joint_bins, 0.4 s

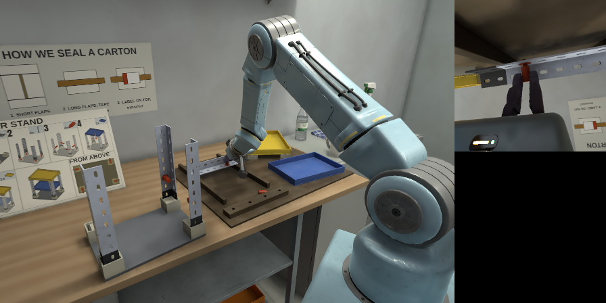R joints 21 51 -14 104 -22 -29 37, 625 -310 58, 66 -28 -70, 38 92 -1, 12. Torso joints 579. Base. Camera 90 480 480, 52 -77 -38, -83 -56 -1

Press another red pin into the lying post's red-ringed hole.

128 131 128 127 130 126 128 0 128 128 128 128
